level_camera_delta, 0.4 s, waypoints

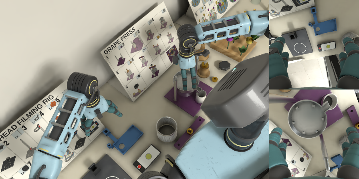R 108 846 637, 0 100 0, 15 0 -99, 112, tips 18 -71 128, 19 71 128, -19 72 128, -19 -71 128. L -219 761 396, 0 100 0, 86 0 52, 112, tips 19 66 131, 19 -66 131, -19 -66 131, -19 66 131. Base. Camera 1014, -11 82 56, 99 13 0

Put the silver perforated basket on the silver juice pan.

R431424360500500500499t500500500i500500500m500500500r500500500 L499500500 B500500500
